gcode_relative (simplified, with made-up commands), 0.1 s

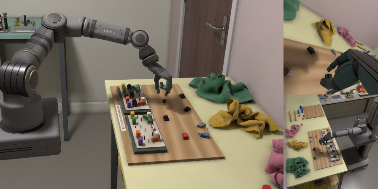R 567 81 90, 0 0 -100, 66 -75 0, 11, tips 13 22 104, 13 55 105, 6 37 62. Base. Camera 169 -1134 676, 23 88 -43, 97 -23 4

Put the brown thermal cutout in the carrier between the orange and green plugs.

G91 G1 X5.3 Y14.8 Z-6.0 A-0.4 B0.1 C-3.3 S13.7
